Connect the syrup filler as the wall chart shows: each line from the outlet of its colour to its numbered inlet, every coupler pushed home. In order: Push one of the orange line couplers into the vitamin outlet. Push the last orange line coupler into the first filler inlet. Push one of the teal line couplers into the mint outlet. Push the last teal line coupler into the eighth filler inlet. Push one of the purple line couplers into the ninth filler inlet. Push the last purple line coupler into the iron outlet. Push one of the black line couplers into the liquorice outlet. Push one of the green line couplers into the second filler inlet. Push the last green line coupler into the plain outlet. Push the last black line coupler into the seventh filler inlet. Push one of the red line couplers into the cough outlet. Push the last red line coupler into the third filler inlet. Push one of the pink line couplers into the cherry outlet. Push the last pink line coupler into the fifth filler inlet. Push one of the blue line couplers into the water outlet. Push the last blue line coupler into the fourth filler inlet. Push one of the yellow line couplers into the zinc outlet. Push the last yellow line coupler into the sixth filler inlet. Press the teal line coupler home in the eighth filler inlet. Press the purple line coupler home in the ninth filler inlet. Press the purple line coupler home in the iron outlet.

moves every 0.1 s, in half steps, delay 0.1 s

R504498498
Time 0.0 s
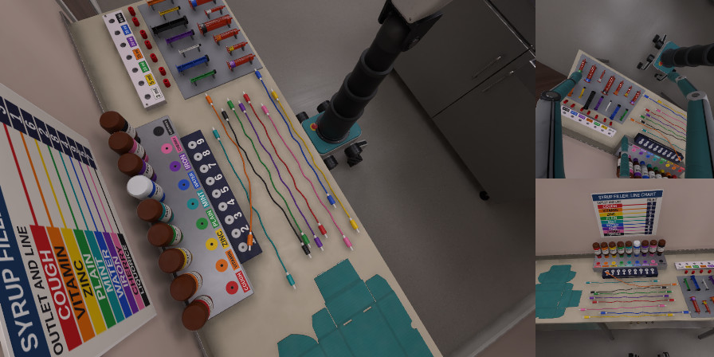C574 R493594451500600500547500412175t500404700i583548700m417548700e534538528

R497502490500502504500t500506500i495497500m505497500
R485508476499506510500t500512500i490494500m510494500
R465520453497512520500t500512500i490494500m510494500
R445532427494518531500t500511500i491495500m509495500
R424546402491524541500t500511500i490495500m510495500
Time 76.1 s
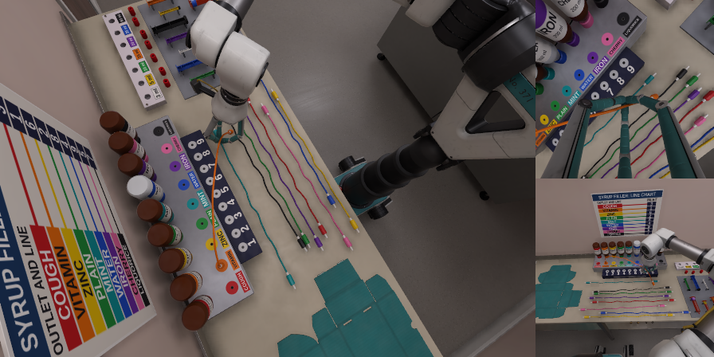C574 R476665324473596493574525563000t500497701i503504701m495503701e527584412

R514534476
R519536467
R521538459
R522540456
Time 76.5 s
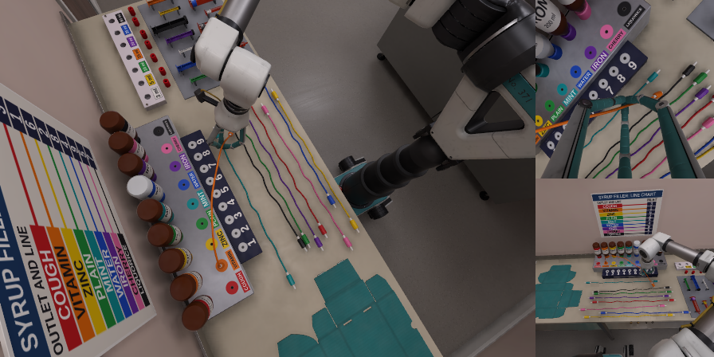C574 R477670321473596493574526562000t500497701i503504701m495503701e525586409

R523536454
R524532455
R522524461
R519518467
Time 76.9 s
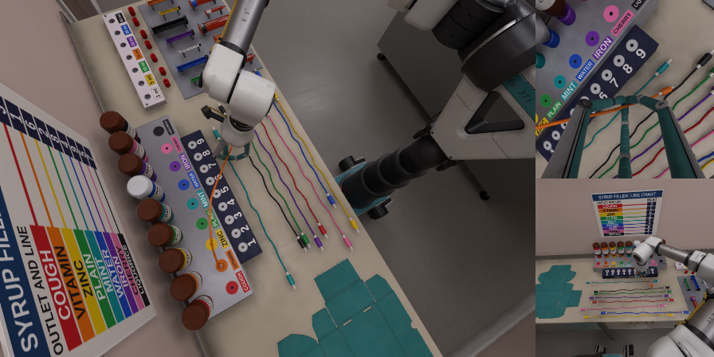C574 R480677315473596493574525563000t500497701i503504701m495503701e522588403

R514510476
hold
hold
hold
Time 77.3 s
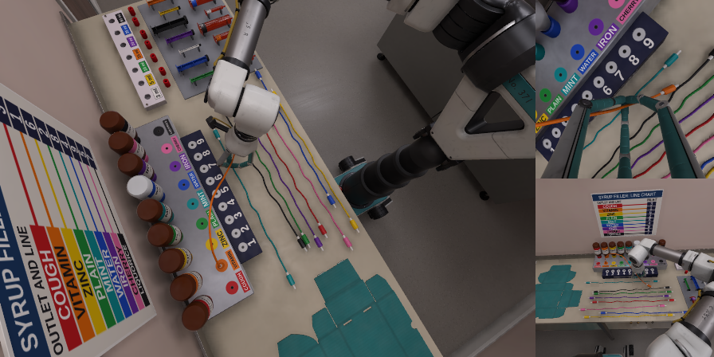C574 R482679310473596493574526562000t500497701i503504701m495503701e521589400

hold
hold
hold
hold
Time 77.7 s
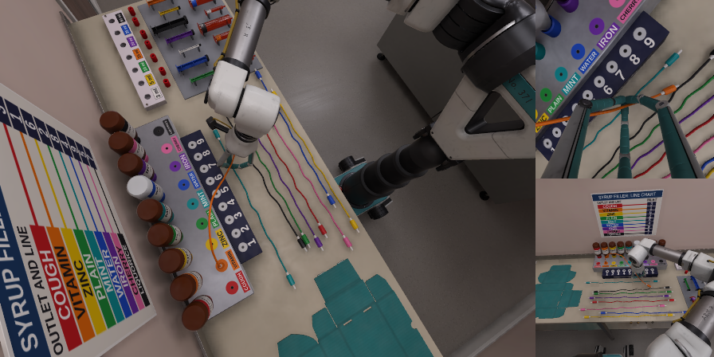C574 R482679310473596493574526562000t500497701i503504701m495503701e521589400

hold
hold
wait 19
R500490504
R497482511
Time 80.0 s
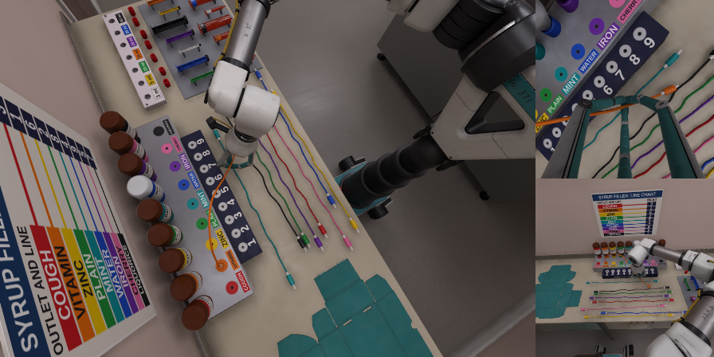C574 R482679310473596493574526562000t500497701i503504701m495503701e521589400

R491468521
R485456531
R478444539
R474438544
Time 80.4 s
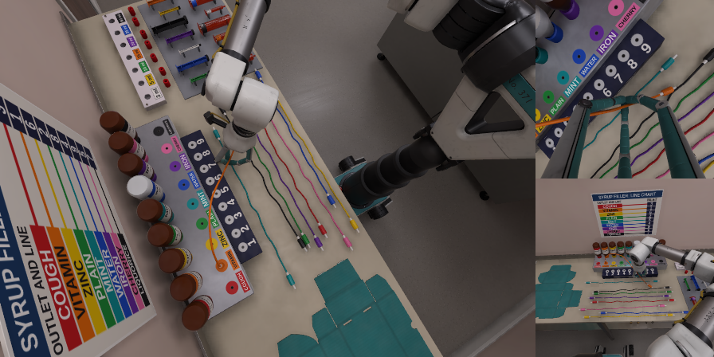C574 R481675314473596493574526563000t500497701i503504701m495503701e522587404

R471436543
R471440538e518482529
R476450531
R481462524
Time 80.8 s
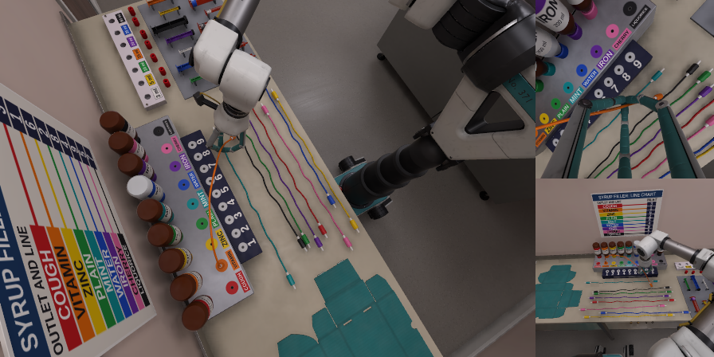C574 R476666320473596493574526562000t500497701i503504701m495503701e525584409

R490478515
hold
R500502500
R503512496
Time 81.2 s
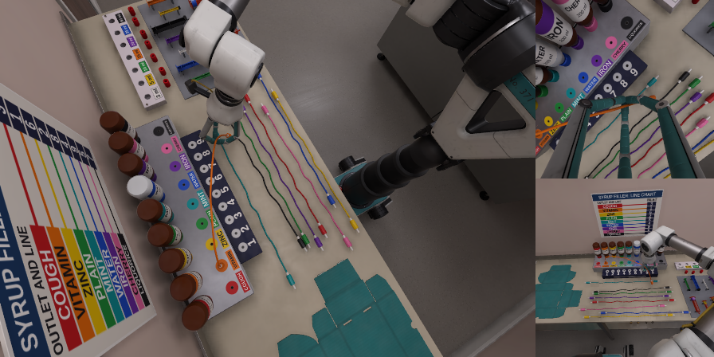C574 R473662323473596493574526563000t500497701i503504701m495503701e526584410

R507526492
R509534488
R514540479
R519544472
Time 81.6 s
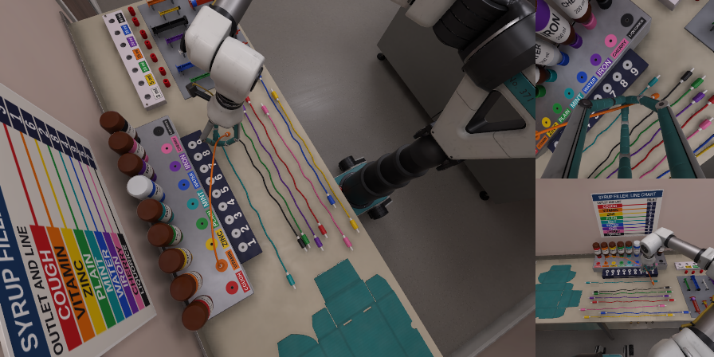C574 R474666322473596493574526562000t500497701i503504701m495503701e525585409

R522546465
R523546463
R522542465
R520536466
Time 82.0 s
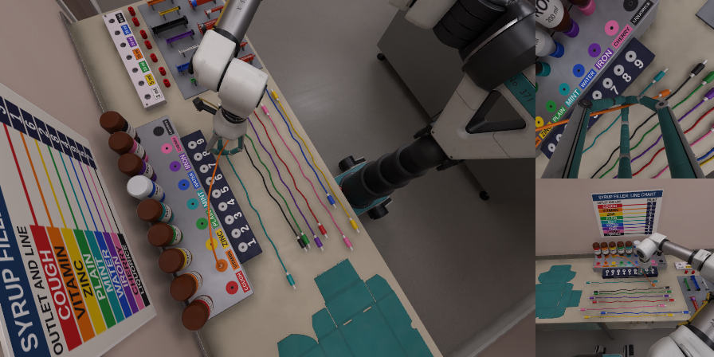C574 R477674317473596493574525563000t500497701i503504701m495503701e523588404

R519528472
R514520479
R511510487
hold
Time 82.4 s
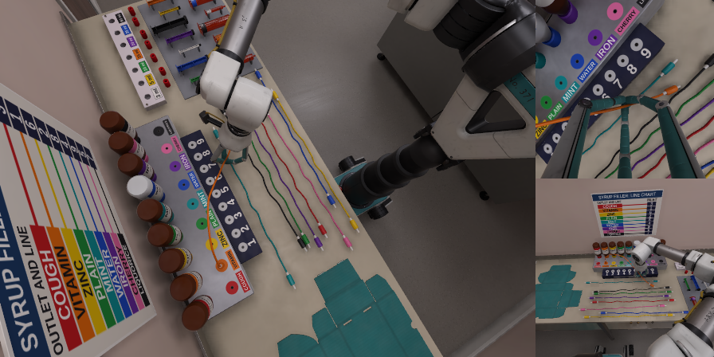C574 R479678313473596493574526562000t500497701i503504701m495503701e521589401

hold
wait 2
R502498499
hold
hold
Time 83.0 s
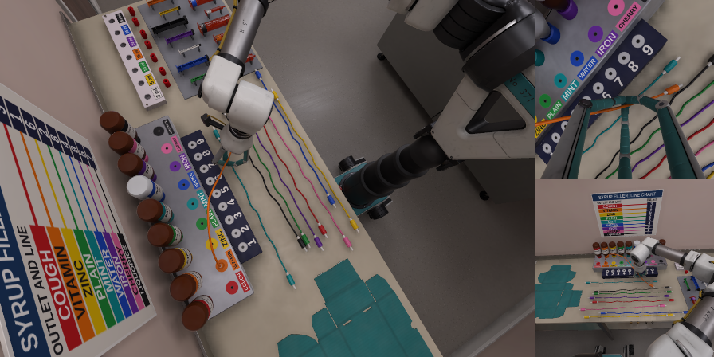C574 R479679312473596493574526562000t500497701i503504701m495503701e521589401

hold
hold
hold
hold
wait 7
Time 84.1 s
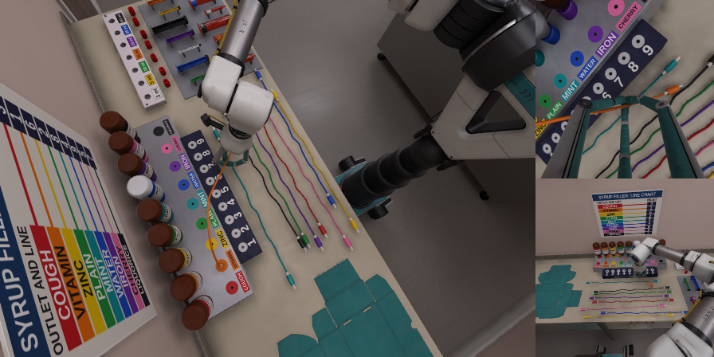C574 R479679312473596493574526562000t500497701i503504701m495503701e521589401

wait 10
R504498498t500512495i487490493m513492494
R505498497t500501497i497495496m503498496
R504500495502500495500t500485499i512504498m489506499e497496495
R505502493500500487500t500480499i520509498m482510499
R502502492498498476500t500480501
R500502491498498467500i511506500
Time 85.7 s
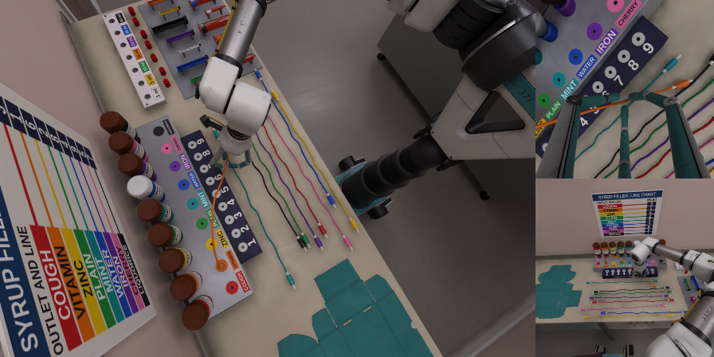C574 R480680311478597493575521563034t500477699i520512699m479512699e520589399

R496500493498496458500t500496500m497502500
R494500494498496451500i501501501
R494500497498496451500
R494500497498496454500
